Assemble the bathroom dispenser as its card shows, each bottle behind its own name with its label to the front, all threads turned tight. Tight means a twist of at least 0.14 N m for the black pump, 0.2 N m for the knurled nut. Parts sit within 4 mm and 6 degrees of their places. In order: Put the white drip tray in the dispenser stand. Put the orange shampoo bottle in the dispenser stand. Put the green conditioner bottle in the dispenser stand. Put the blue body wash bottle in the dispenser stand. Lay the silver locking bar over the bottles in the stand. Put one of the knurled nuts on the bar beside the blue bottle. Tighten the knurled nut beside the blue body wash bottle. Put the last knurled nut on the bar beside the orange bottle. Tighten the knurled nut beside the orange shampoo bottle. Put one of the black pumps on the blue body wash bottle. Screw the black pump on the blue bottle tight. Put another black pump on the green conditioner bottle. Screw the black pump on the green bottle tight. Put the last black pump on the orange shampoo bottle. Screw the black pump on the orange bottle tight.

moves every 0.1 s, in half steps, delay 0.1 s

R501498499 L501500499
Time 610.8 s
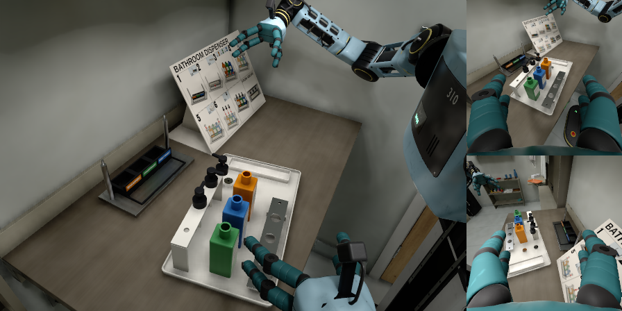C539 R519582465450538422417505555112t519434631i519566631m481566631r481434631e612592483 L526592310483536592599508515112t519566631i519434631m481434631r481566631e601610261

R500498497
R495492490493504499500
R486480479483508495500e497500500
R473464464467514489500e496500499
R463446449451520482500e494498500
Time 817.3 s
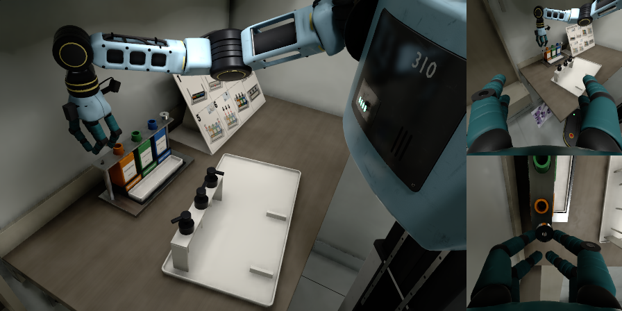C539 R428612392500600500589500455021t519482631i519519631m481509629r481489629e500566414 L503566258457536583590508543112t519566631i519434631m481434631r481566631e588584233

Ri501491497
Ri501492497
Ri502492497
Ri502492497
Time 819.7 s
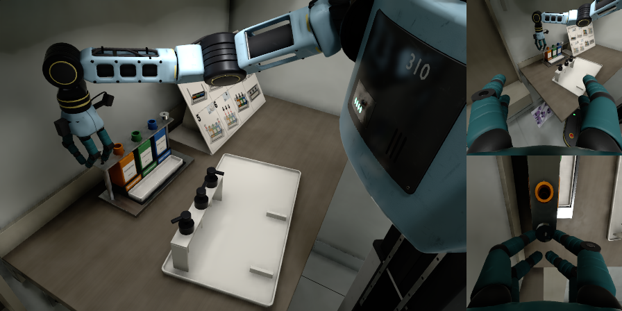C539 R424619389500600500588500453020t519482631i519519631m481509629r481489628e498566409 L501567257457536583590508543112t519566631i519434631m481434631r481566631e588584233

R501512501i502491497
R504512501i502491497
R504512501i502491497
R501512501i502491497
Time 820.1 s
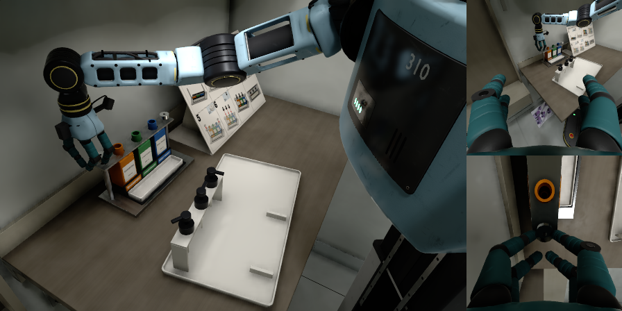C539 R424621389500600500588500453020t519482631i519519631m481509629r481489628e498566409 L501567257457536583590508543112t519566631i519434631m481434631r481566631e588584233

R501512501i502491497
R501510501i502491497
R501508501i502491497
R501498501i502491497m500499500r500501500
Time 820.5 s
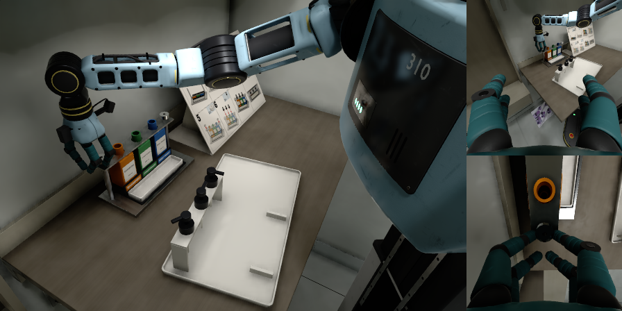C539 R424623389500600500588500452020t519483630i519518631m481509629r481489628e498567408 L501567257457536583590508543112t519566631i519434631m481434631r481566631e588584233

Rt499506499i502490497m500498499
Ri502490497
Ri502490497
Ri502490497
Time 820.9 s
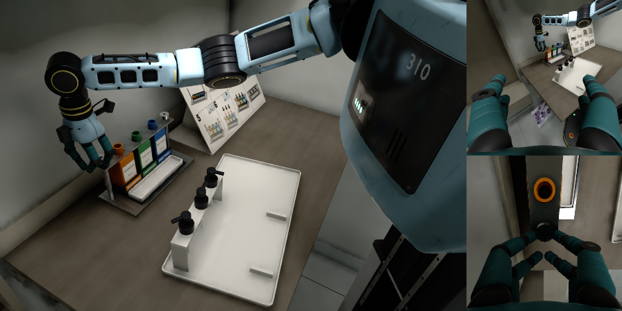C539 R424623389500600500588500452019t518483631i519519631m481508628r481490628e498567408 L501567257457536583590508543112t519566631i519434631m481434631r481566631e588584233

Ri502489496
R501500501500506500500t500504499i502491497m500502501r500499501
R497500506500538500500t500503499i502492497r500498501
R490500510500574500500i502492498m500503501
R489500515500602500500i502493498
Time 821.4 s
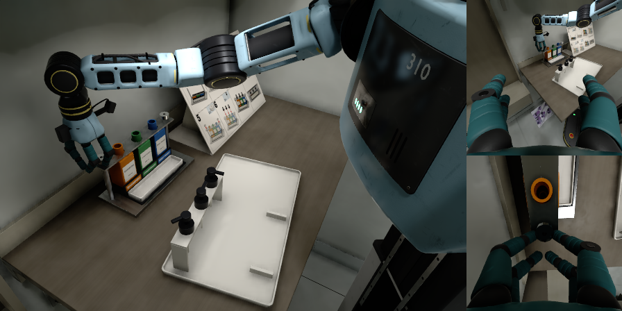C539 R424623389501600500582500443019t518483631i519518631m481509629r481489629e498567408 L501567257457536583590508543112t519566631i519434631m481434631r481566631e588584233

R489500517500614500500t501505499i502491498m500500499r500501500
R494500521500618500500t501506498i502490497m500498499r500502499
R497500521500618500500i502489497m500497499r500503499
R501500523500620500500t500508497i502489496m500496499r500504498
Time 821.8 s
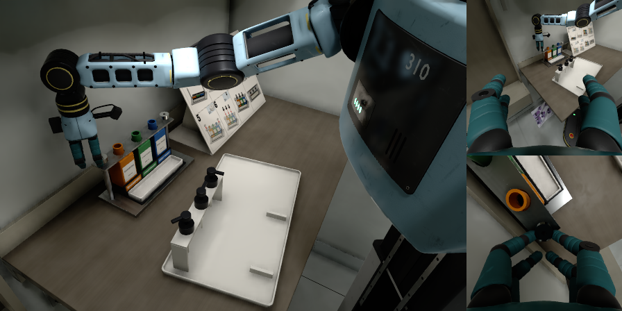C539 R421623392501600500533499406019t518482631i519517631m481509628r481490629e497566406 L501567257457536583590508543112t519566631i519434631m481434631r481566631e588584233

R504498523501620501500t500509497i502488495m500496498r500504498
R509498522501620501500i502488495m500496498r500504498
R511498521500620500500i502488495m500497499
R515500519500620500500i502488496
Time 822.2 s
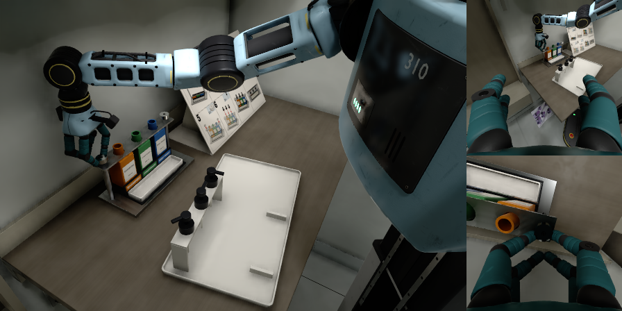C539 R421623396500600500467500406018t518482631i519517631m481506627r481492627e497567406 L501567257457536583590508543112t519566631i519434631m481434631r481566631e588584233

R516500515500614500500t500507498i501491497m500498500r500502500
R514498508500582500500t500502499i500497499m500499500r500501500
R510498504500546500500t500499500i500501500m500501500r500499500
Rt500497500i500503500m500503500r500497500
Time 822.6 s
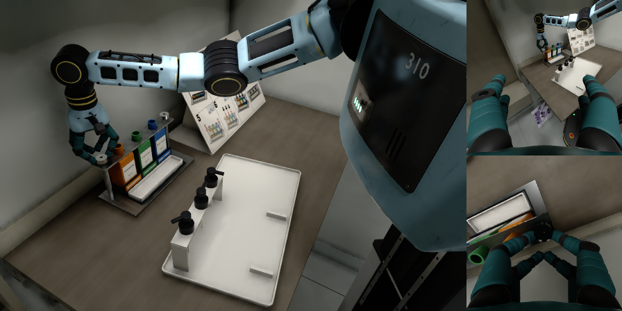C539 R423623398500600499421500439020t518481631i519517631m481506628r481492628e499570407 L501567257457536583590508543112t519566631i519434631m481434631r481566631e588584233

R504500498500506500500t500496500i500505500m500505500r500495500
Rt501493500i500508500m500513502r500488502
Rt501493499i500506500m500514502r500487502
Rt501497499m500512502r500489502
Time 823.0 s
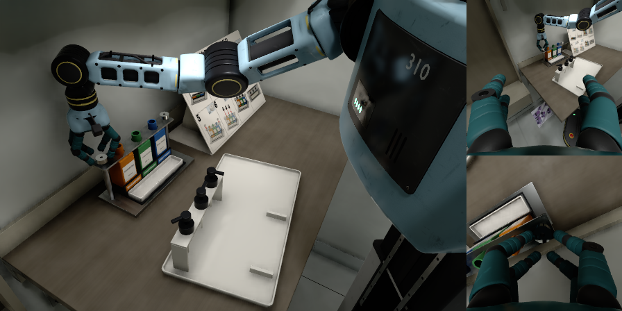C539 R424623398500600499418500443032t518475631i519523631m481514629r481485629e500570407 L501567257457536583590508543112t519566631i519434631m481434631r481566631e588584233

Rt500501500i500501500m500508502r500493502
R501498501
R504498498
R515498484
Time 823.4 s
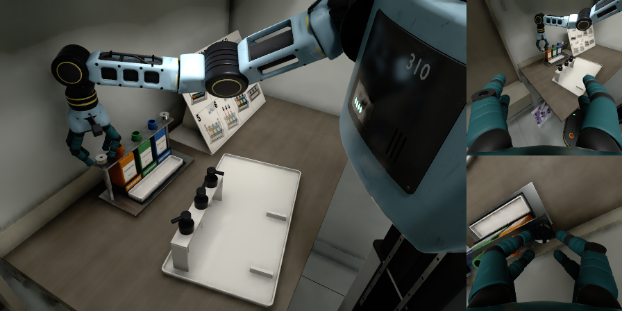C539 R424623398500600499418500443034t518475631i519525631m481524631r481476631e500570407 L501567257457536583590508543112t519566631i519434631m481434631r481566631e588584233

R526498469501492501500t500506500i500494500m500496500r500505500
R524500471501454501500t500510500i500490500
R516498482501408501500t500505500i500495500m500495500r500505500
R508500494501376499500t500505500i500495500m500495500r500505500
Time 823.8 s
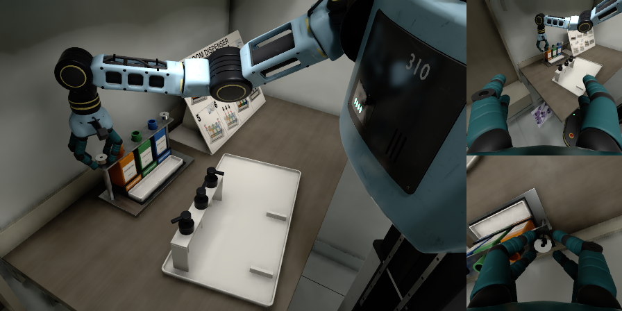C539 R426623394500600500426500433021t518482631i519519631m481521631r481479631e502573407 L501567257457536583590508543112t519566631i519434631m481434631r481566631e588584233

R503500500500360497500i500497500m500496500r500505500
R501500501499354499500t500501500i500499500m500499500r500501500
R501498501499352499500t500504498i500493498m500494498r500506498
R501498501500352500500t500501500i500499500m500498500r500501500
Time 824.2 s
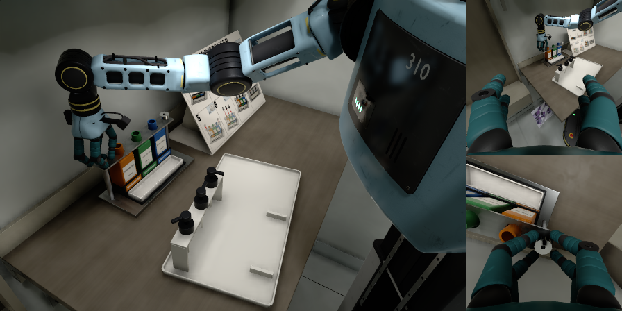C539 R427623393500600500495500400016t518484631i519516631m481517631r481483631e502572410 L501567257457536583590508543112t519566631i519434631m481434631r481566631e588584233

R503498503500352500500t500503499i500496499m500496499r500505499
R503498503500352500500t500505499i500493498m500493498r500508498
R503498503499360499500
R501498501499398499500t500502501i500502501m500498501r500502501
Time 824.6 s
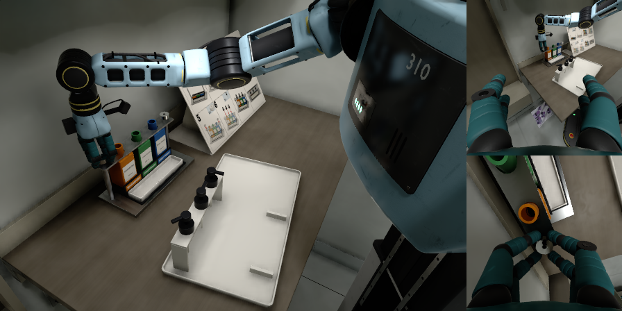C539 R427623394500600500571500429006t518489630i519511630m481511629r481490629e501569413 L501567257457536583590508543112t519566631i519434631m481434631r481566631e588584233

Rt500501502m500500502r500501502
Rt500497501m500500502
Rm500498501r500503501
Rm500496500r500504500
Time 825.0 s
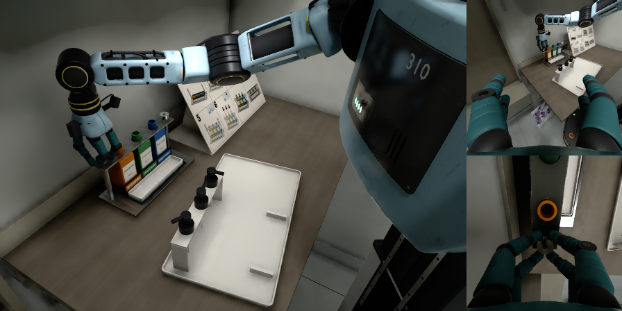C539 R427623394501600500590500457008t518489631i519514631m481510631r481492631e501568414 L501567257457536583590508543112t519566631i519434631m481434631r481566631e588584233

Ri500501500m500496500r500504500
Rm500496500
Rt500502499i500496499m500496498r500504498
Rt500504500i500496500m500496499r500502499
Ri500496501m500497500
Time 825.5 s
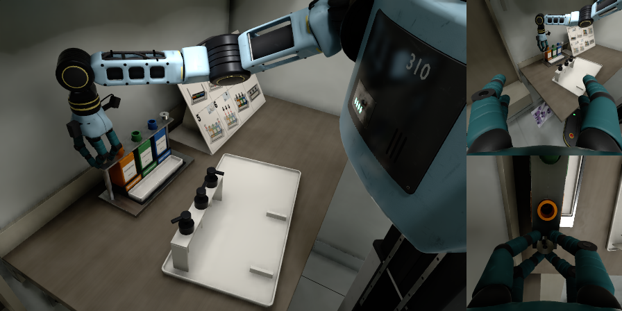C539 R427623394500600500590500457008t518488630i519513631m481507631r481494631e501568414 L501567257457536583590508543112t519566631i519434631m481434631r481566631e588584233

Rt500503501i500501501m500497500r500502500
Rt500499500i500499499m500498499r500502499
Rt500503499i500493497m500493497r500508497
R503500500500506500500i500493497
R503500500501546501500t500503499m500493497
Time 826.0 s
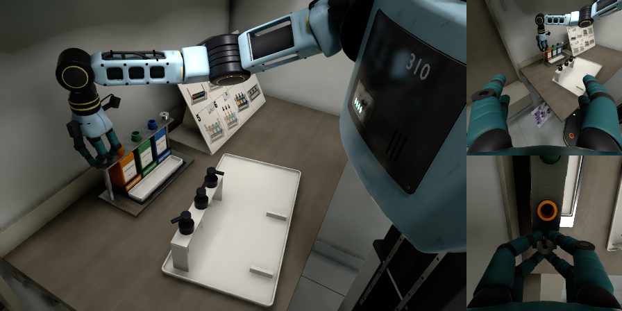C539 R427623394500600500590500457004t518491631i519511631m481507632r481494632e501568414 L501567257457536583590508543112t519566631i519434631m481434631r481566631e588584233

R503498500501590501500t500503499i500494498
R503498500500624503500m500492496r500508496
R501498499499640501500t500504498i500494498m500490496r500509496
R501498499500646500500t500504498i500494497m500489495r500511495
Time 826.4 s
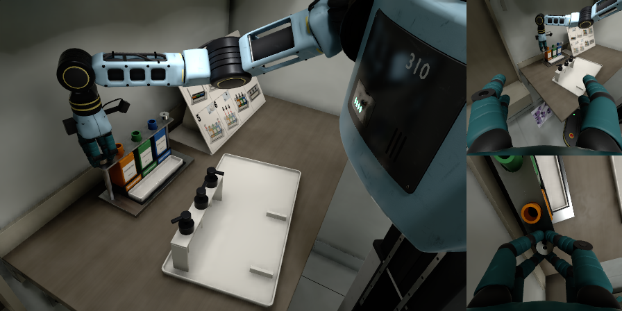C539 R427623394500600500560500420000t518493630i519507630m481507631r481495631e501569413 L501567257457536583590508543112t519566631i519434631m481434631r481566631e588584233

R501498499500648500500t500505498i500493497m500488494r500512494
R501498499500650500500t500505498i500492497m500486494r500513494
R501498499500650500500t500506497i500491496m500485493r500514493
R500498500500648500500i500492496
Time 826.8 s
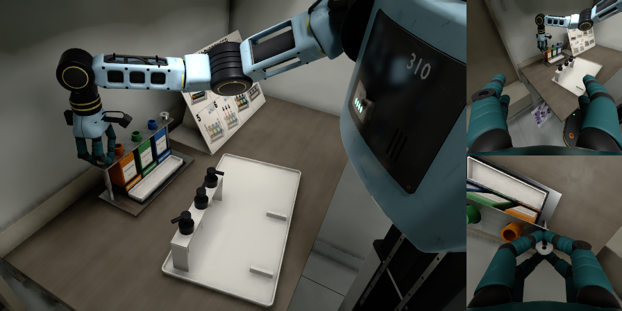C539 R427623394500600500481500402000t519493630i519505629m481506631r481495631e502572410 L501567257457536583590508543112t519566631i519434631m481434631r481566631e588584233

R500500500501648501500
R500498500501648501500
R501498499501648501500
R500498500500648500500r500515493
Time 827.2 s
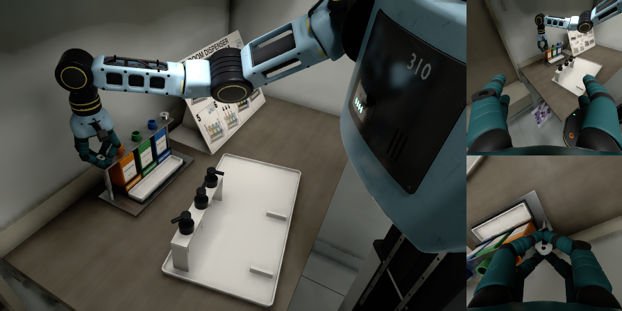C539 R427623394500600500415500448000t519493630i519505629m481506631r481495631e502574407 L501567257457536583590508543112t519566631i519434631m481434631r481566631e588584233

R501498499500650500500
R501498499501650501500
R501500499501648501500
R501498499501648501500
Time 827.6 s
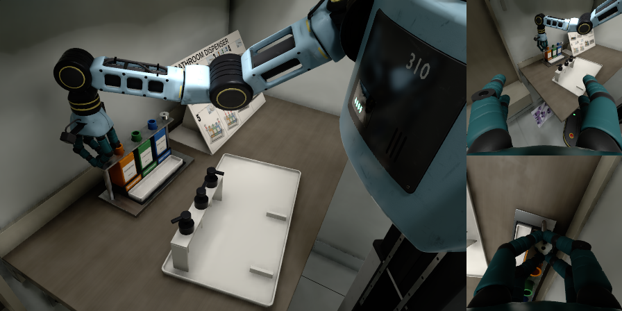C539 R427623394501600500404501529000t519493630i519505629m481504631r481497631e502575403 L501567257457536583590508543112t519566631i519434631m481434631r481566631e588584233

R501498499501648501500e501506479
R500500497501648501500
R500500497501642501500t500504499i500495498m500493496r500505496
R500500497501602501500t500500501i500500501m500500499r500498499
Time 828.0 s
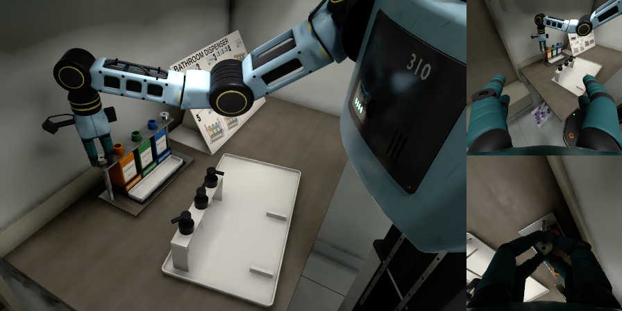C539 R427623394501600500456500590000t519493630i519505629m481505631r481498631e503577399 L501567257457536583590508543112t519566631i519434631m481434631r481566631e588584233

R500498497500558500500t500496501i500505501m500505500r500492501
Rt500494500i500507501m500508500r500489501
Rt500496500
hold
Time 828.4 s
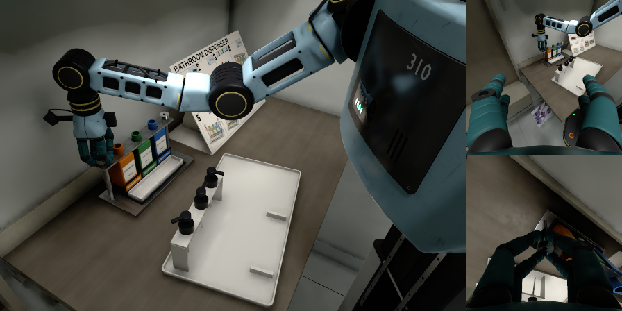C539 R427623393501600500490500599005t519488630i519510630m481510631r481491631e503577396 L501567257457536583590508543112t519566631i519434631m481434631r481566631e588584233

Rm500502500
Rm500502500
R503500503
hold
Rm500500501
Rt500499500m500499500
Ri500501500
hold
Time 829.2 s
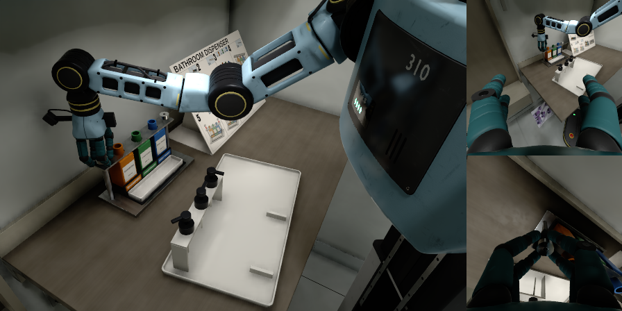C539 R427623393501600500490500600010t519487631i519513630m481514631r481487631e503577396 L501567257457536583590508543112t519566631i519434631m481434631r481566631e588584233

hold
R503498503
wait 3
R503498503499454501500t500498500i500502500m500502500r500498500
R503498503499408501500
R501500501500372500500
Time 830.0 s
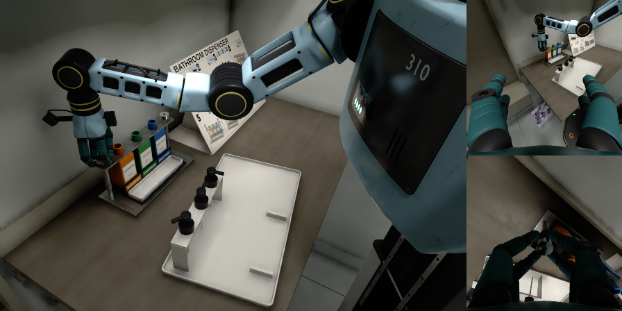C539 R427623394500600500478500598012t519486631i519514631m481514631r481486631e503577397 L501567257457536583590508543112t519566631i519434631m481434631r481566631e588585233

R503500500500358500500
R501500501500354500500
R504498501499352499500
R503498503499352499500
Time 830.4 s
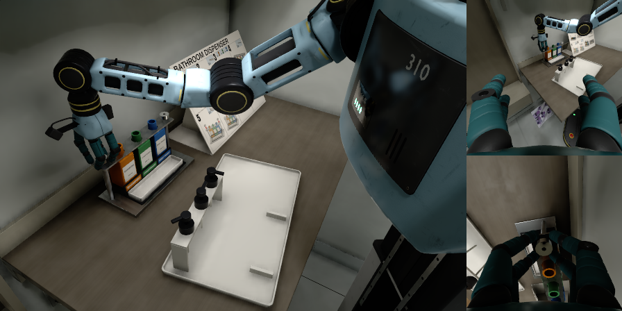C539 R427623394500600501415500553014t519485631i519515631m481515631r481485631e503577401 L501567257457536583590508543112t519566631i519434631m481434631r481566631e588585233

R503498503499354499500
R501500501499354499500
R501500501499354499500
R503498503499352499500
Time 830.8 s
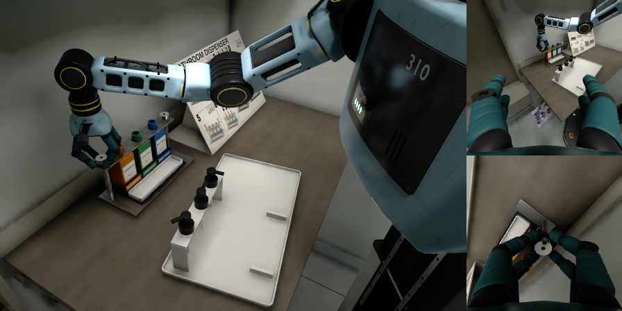C539 R427623393500600501404500473014t519485631i519515631m481515631r481485631e502575405 L501567257457536583590508543112t519566631i519434631m481434631r481566631e588585233

R503498503499352499500
R503498503499352499500
R503498500499352499500
R501500501499354499500
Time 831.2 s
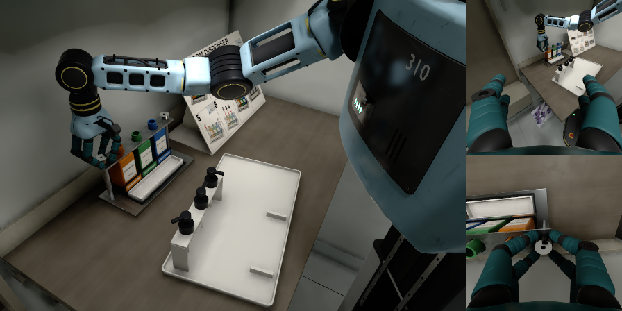C539 R427623394500600500455500411014t519485631i519515631m481515631r481485631e502573409 L501567257457536583590508543112t519566631i519434631m481434631r481566631e588585233

R503500500500354500500
R503498503500354500500
R504498501500352500500t500503500i500497500m500497500r500503500
R503498503499352499500t500502499i500496499m500495498r500505498
